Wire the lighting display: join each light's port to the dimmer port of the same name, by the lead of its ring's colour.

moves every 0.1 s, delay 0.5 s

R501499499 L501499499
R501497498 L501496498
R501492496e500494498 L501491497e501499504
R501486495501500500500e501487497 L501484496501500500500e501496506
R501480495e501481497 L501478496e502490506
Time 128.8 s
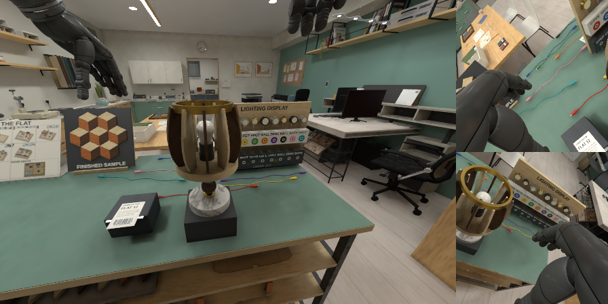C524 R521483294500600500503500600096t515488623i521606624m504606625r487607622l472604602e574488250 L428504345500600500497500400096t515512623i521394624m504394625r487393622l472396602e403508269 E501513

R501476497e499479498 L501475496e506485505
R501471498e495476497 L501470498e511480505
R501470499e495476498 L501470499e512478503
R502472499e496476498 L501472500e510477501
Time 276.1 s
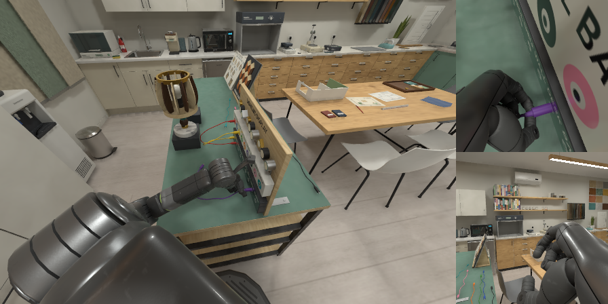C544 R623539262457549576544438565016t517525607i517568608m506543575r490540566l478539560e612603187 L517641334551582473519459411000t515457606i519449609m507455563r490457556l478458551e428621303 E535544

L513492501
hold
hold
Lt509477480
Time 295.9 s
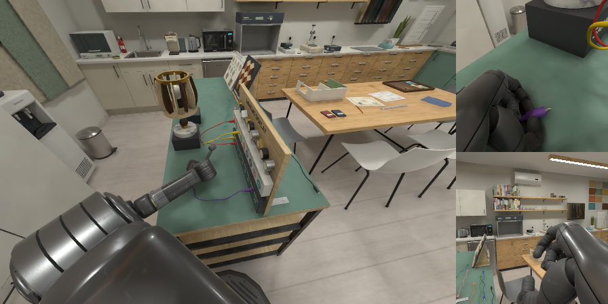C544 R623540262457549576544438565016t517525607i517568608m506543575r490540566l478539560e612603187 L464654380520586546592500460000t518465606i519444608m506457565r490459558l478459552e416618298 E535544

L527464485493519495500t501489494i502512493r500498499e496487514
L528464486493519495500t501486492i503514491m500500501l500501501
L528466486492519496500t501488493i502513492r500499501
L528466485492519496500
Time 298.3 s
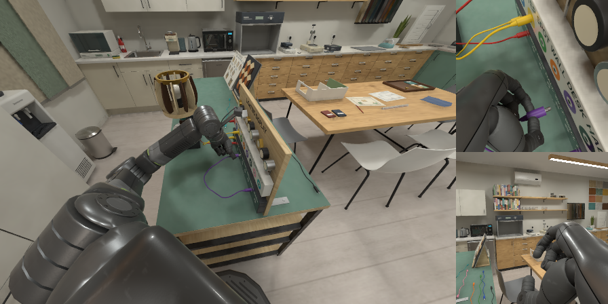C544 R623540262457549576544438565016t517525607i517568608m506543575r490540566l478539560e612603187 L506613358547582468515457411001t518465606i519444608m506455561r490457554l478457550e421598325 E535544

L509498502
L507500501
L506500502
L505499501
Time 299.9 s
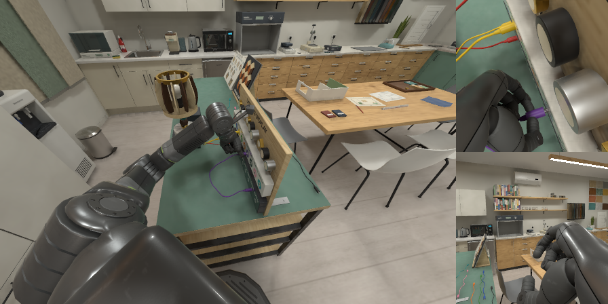C544 R623539262457549576544438565016t517525607i517568608m506543575r490540566l478539560e612603187 L514611359545583468516457411001t517465606i519444608m506455562r490457555l478458550e431599329 E535544

L512498500e504493506
L511498500500499500500e505497504
L509498499
L509498499
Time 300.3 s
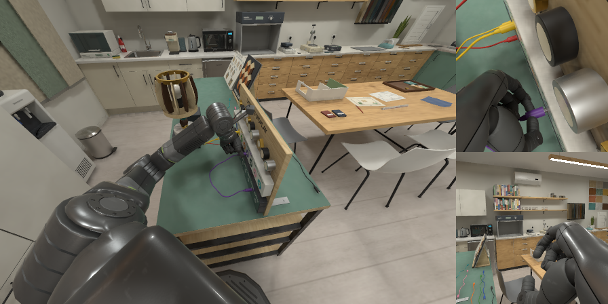C544 R623539262457549576544438565016t517525607i517568608m506543575r490540566l478539560e613603187 L514611359545584469517457411000t517465606i519444608m506455562r490457555l478458550e432599330 E535544

hold
hold
hold
L503498500500502499500
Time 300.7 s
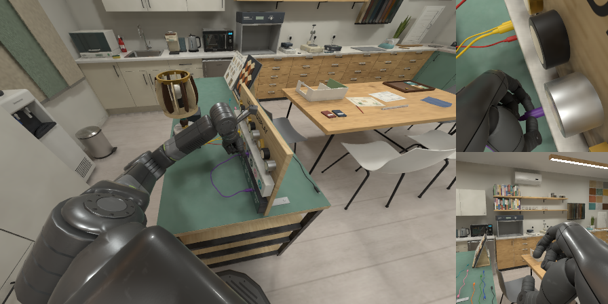C544 R623539262457549576544438565016t517525607i517568608m506543575r490540566l478539560e613603187 L516611359546584470520457412000t516464605i519443608m506455562r490457555l478458550e433597331 E535544

L499498501500504499500
L498498501
hold
hold
hold
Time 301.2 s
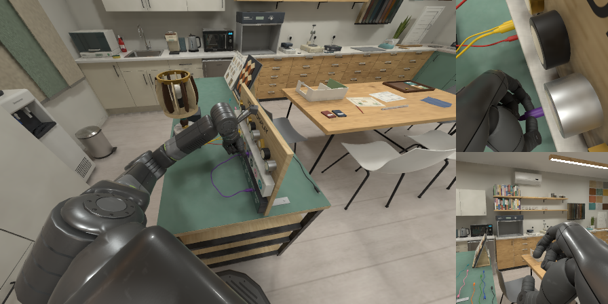C544 R623539262457549576544438565016t517525607i517568608m506543575r490540566l478539560e613603187 L516611359546583470520457412000t516464605i519443608m506455562r490457555l478458550e433597331 E535544

L499499500500500500500 B500500500
hold
hold
L500499500
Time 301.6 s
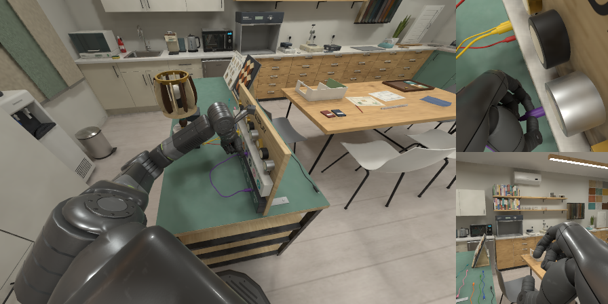C544 R623540262457549576544438565016t517525607i517568608m506543575r490540566l478539560e612603187 L515611359545583468517457411000t517464606i519444608m506455562r490457555l478458550e430596331 E535544

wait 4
Lt502483489i503518488
Lt501495497i501506497
L500498501t500501500i499500500
Lt500502500i500499500
Lt500502500i500498500
Lt500502499i500498499
Lt500506499i499493499m500501502r500501502l500501501
Lt500510501i499490499m500501506r500502504l500501503
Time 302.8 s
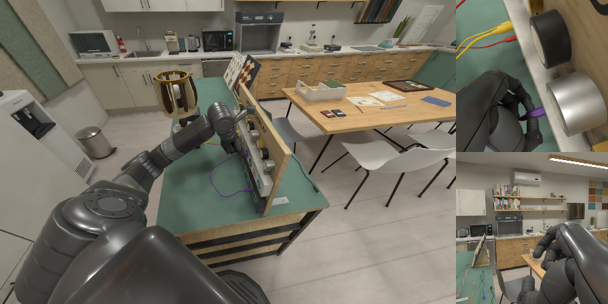C544 R623540262457549576544438565016t517525607i517568608m506543575r490540566l478539560e612603187 L515611359545583468518457411002t517465606i519443608m506455562r490457555l478458550e430596331 E535544

Lt500506501i499492500m500500507r500504505l501502506
Lm500500506r500502506l500501504
Lm500500506r500501504
Lm500501505r500501503l500500502
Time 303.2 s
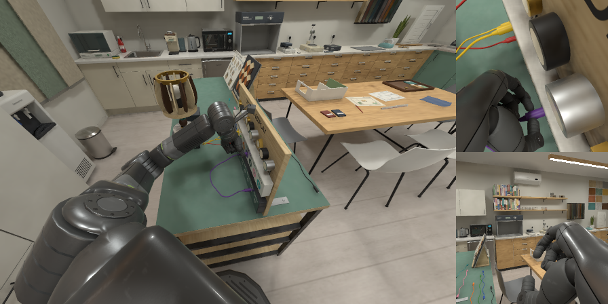C544 R623540262457549576544438565016t517525607i517568608m506543575r490540566l478539560e612603187 L515611360545583468517457411006t517468606i518440608m506455563r490457556l478458551e430596331 E535544

L499497500501501499500r500500502
L497491499504503499500r500500502
L494484499508505498500l500500502
L488476498512508497500r500500502
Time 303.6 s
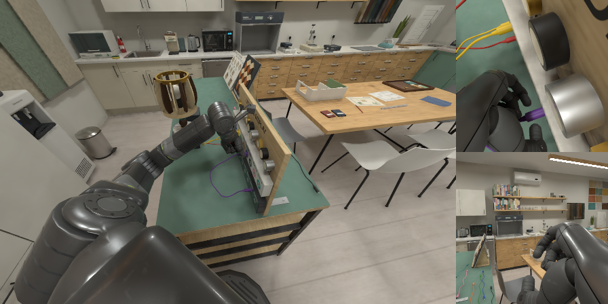C544 R623540262457549576544438565016t517525607i517568608m506543575r490540566l478539560e612603187 L515611360545583468517457411016t517475607i517432608m506456571r490460562l478460556e430596331 E535544

L484472497514510495500
L485467497515511494500l501501501
L489466498514511494500
L494465499514512493500
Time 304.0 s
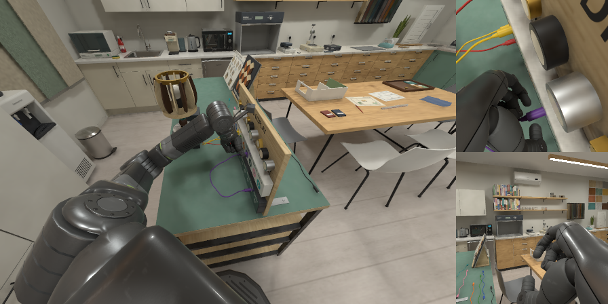C544 R623540262457549576544438565016t517525607i517568608m506543575r490540566l478539560e612603187 L514608359545584471514461409016t517475607i517432608m506456574r490460565l478460558e428595331 E535544

L497466499513512493500
L498466496513512492500
L497466494513512491500
L496468491512512490500
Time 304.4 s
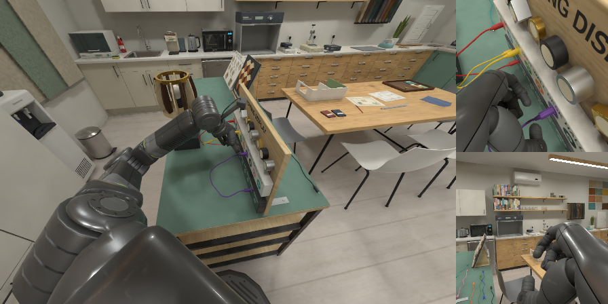C544 R623540262457549576544438565016t517525607i517568608m506543575r490540566l478539560e612603187 L509596359548586481498480402016t517475607i517432608m506456574r490460566l479461559e418590329 E535544

L495469489511512490500
L495470488511512490500
L495470488511513490500
L494471487510513490500
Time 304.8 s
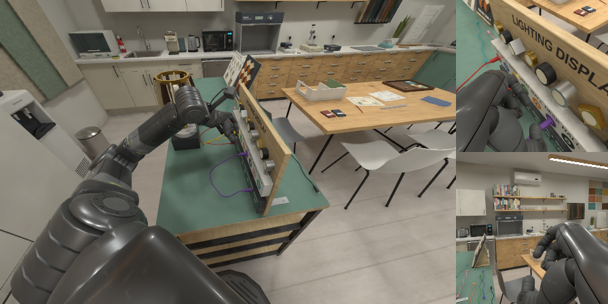C544 R623540262457549576544438565016t517525607i517568608m506543575r490540566l478539560e612603187 L508583358554583488481499402016t517475607i517432608m506456574r490460566l479461559e411586326 E535544

L494472486509513489500
L494473486509513489500
L495473486509514488500
L495473487508514489500
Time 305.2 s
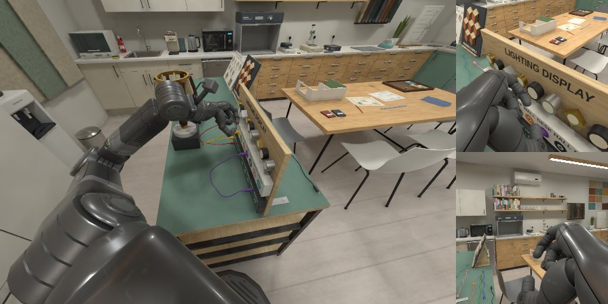C544 R623540262457549576544438565016t517525607i517568608m506543575r490540566l478539560e612603187 L506571354563577491466517408016t517475607i517432608m506456574r490460566l479461559e404585321 E535544

L494474487508514489500
L494473486507514488500
L494474486507514488500
L495474487506514488500
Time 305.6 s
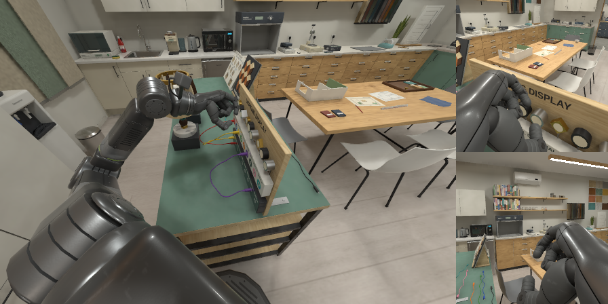C544 R623540262457549576544438565016t517525607i517568608m506543575r490540566l478539560e612603187 L504560348572568488454535418016t517475607i517432608m506456574r490460566l479461559e404591317 E535544

L495476488506514489500
L496479490504511491500
L497486493503508494500
L499493496501504496500
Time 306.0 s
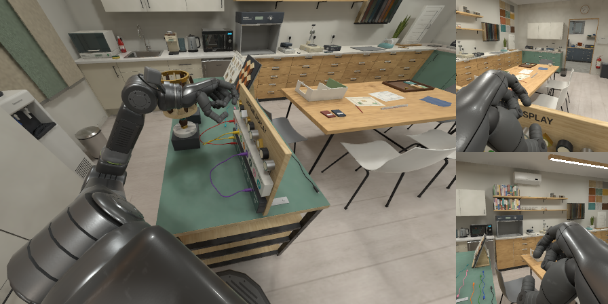C544 R623540262457549576544438565016t517525607i517568608m506543575r490540566l478539560e612603187 L502549342579558480446550432016t517475607i517432608m506456574r490460566l479461559e408597317 E535544

hold
hold
hold
B500499500
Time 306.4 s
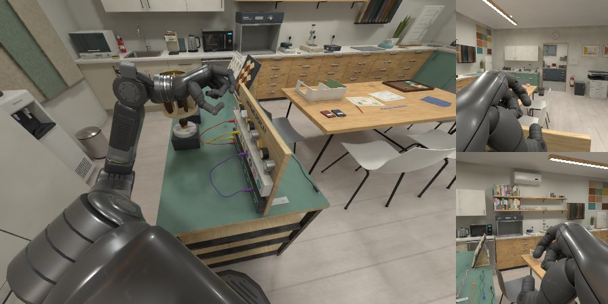C544 R623540262457549576544438565016t517525607i517568608m506543575r490540566l478539560e612603187 L500541337582550472444561444016t517475607i517432608m506456574r490460566l479461559e413600318 E535544

B498494499
B496484498
B493472498
B490462497
B487454496
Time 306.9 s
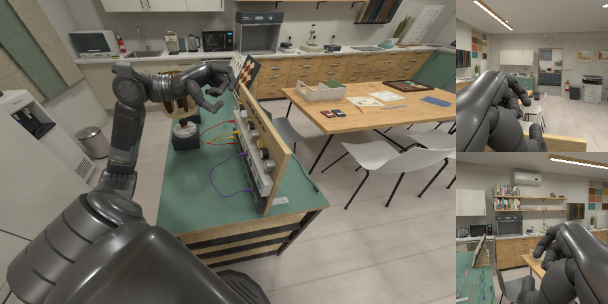C544 R623540262457549576544438565016t517525607i517568608m506543575r490540566l478539560e612603187 L500540337583548471444562445016t517475607i517432608m506456574r490460566l479461559e414600318 E535544

B485446496
B485442496
B484439495
B483437494
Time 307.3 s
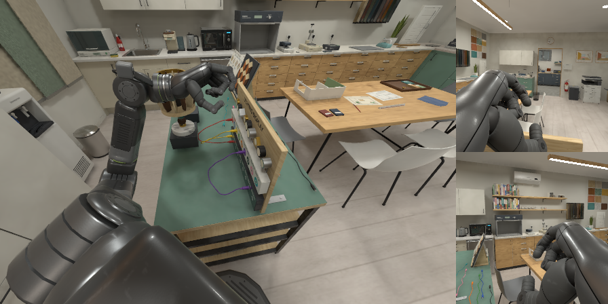C544 R624539262457549576544438565016t517525607i517568608m506543575r490540566l478539560e615603183 L501540336583548470444562445016t517475607i517432608m506456574r490460566l479461559e417600315 E535544

B483438495
B484441496
B486446496
B487452496
